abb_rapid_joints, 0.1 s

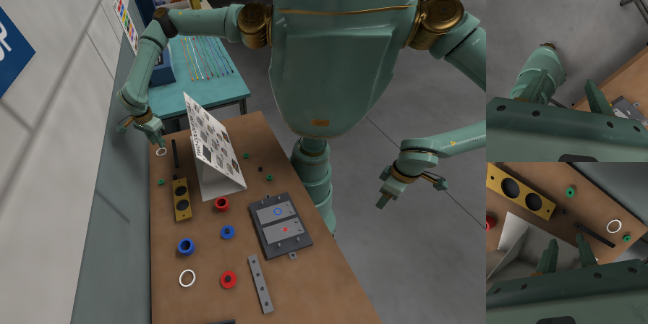R joints 54 98 -79 94 115 -75 33, 279 -599 212, 0 1 -100, -27 -96 -1, 32. L joints 54 53 -82 118 90 -98 153, 337 225 142, -1 0 -100, 84 -54 0, 66. Torso joints 513. Base. Camera 802 -66 806, -61 -23 -76, -24 97 -10
T_ROB_R: MoveAbsJ [54.4,97.6,-79.2,94.2,114.7,-75.3,33.0], vmax, fine, tool0;
T_ROB_R: g_MoveTo 32.5;
T_ROB_L: MoveAbsJ [53.9,52.8,-81.7,118.0,89.9,-97.7,153.0], vmax, fine, tool0;
T_ROB_L: g_MoveTo 65.7;
Set_torso [512.8];
Set_base [0.0,0.0,0.0];

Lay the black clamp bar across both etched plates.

T_ROB_R: MoveAbsJ [52.1,99.8,-84.4,93.4,113.9,-66.5,17.0], vmax, fine, tool0;
